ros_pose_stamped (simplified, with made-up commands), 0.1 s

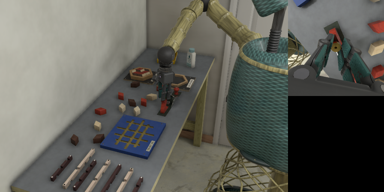R 531 -7 104, 1 1 -100, 77 -63 0, 21. Base. Camera -29 1342 957, 39 -77 -51, -90 -45 -1
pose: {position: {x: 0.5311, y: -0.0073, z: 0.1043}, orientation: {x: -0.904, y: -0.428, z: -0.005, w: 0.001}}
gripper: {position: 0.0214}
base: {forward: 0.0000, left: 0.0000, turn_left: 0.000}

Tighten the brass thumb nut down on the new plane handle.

pose: {position: {x: 0.5302, y: -0.0075, z: 0.1051}, orientation: {x: -0.971, y: -0.239, z: -0.005, w: 0.000}}
gripper: {position: 0.0085}
